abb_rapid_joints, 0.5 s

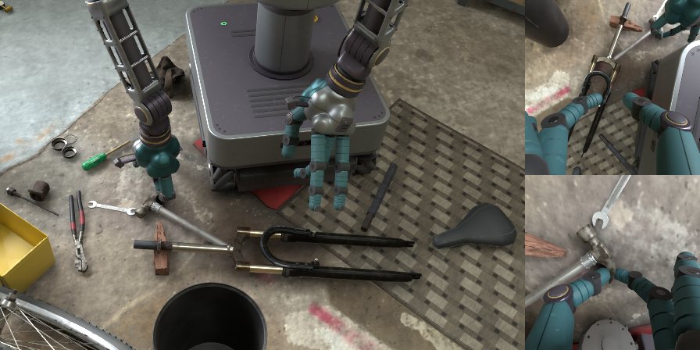R joints 79 116 22 60 48 -27 26, 270 -411 32, -1 0 -100, -97 -23 1, 4, tips 0 -19 231, 37 135 229, 0 14 234, -37 139 226. L joints -15 96 -16 100 140 26 -116, 471 -76 342, 7 -37 -93, -98 -17 0, 41, tips 0 36 232, 37 -164 206, 0 -33 235, -37 -164 207. Torso joints 16. Camera 1372 -421 1402, -62 18 -76, 20 98 7
T_ROB_R: MoveAbsJ [79.1,115.6,22.0,59.8,47.7,-26.5,25.7], vmax, fine, tool0;
T_ROB_R: g_MoveTo 4.4;
T_ROB_R: Set_thumb [0.0,-18.9,230.8];
T_ROB_R: Set_index [36.8,135.0,228.6];
T_ROB_R: Set_middle [0.0,13.9,233.7];
T_ROB_R: Set_ring [-36.8,139.0,226.0];
T_ROB_L: MoveAbsJ [-14.7,96.2,-16.4,99.7,139.6,26.2,-115.6], vmax, fine, tool0;
T_ROB_L: g_MoveTo 41.2;
T_ROB_L: Set_thumb [0.0,36.1,232.0];
T_ROB_L: Set_index [36.8,-164.2,206.3];
T_ROB_L: Set_middle [0.0,-33.4,234.8];
T_ROB_L: Set_ring [-36.8,-164.1,206.6];
Set_torso [16.0];

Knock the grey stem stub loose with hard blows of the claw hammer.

T_ROB_R: MoveAbsJ [72.6,113.8,21.7,60.5,60.4,-36.2,20.6], vmax, fine, tool0;
T_ROB_R: g_MoveTo 0.0;
T_ROB_R: Set_thumb [0.0,-2.6,223.3];
T_ROB_R: Set_index [36.9,141.9,224.1];
T_ROB_R: Set_middle [0.0,-12.6,221.6];
T_ROB_R: Set_ring [-36.9,137.2,227.2];
T_ROB_L: g_MoveTo 41.4;
T_ROB_L: Set_thumb [0.0,36.2,231.9];
T_ROB_L: Set_index [36.9,-164.3,206.1];
T_ROB_L: Set_middle [0.0,-33.5,234.7];
T_ROB_L: Set_ring [-36.9,-164.4,206.3];
